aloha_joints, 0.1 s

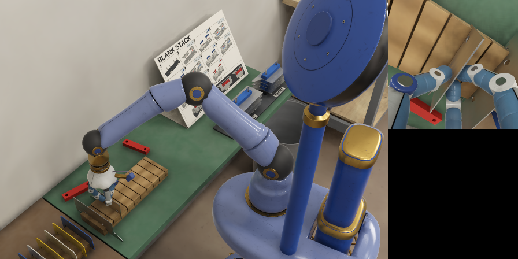R joints -8 42 33 86 -24 60 -35, 516 261 75, 0 1 -100, 16 99 1, 6, tips 0 -10 147, 10 6 147, -10 6 147. Torso joints 517. Base. Camera -226 1026 1379, 34 -63 -70, -88 -47 -1
[-0.135, 0.725, 0.580, 1.494, -0.424, 1.048, -0.604, 0.05, 0.000, -0.010, 0.147, 0.010, 0.006, 0.147, -0.010, 0.006, 0.147, 0.517, 0.000, 0.000, 0.000]

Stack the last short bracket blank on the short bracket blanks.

[-0.135, 0.724, 0.580, 1.495, -0.424, 1.046, -0.604, 0.00, 0.000, -0.008, 0.146, 0.007, 0.004, 0.146, -0.007, 0.004, 0.147, 0.517, 0.000, 0.000, 0.000]
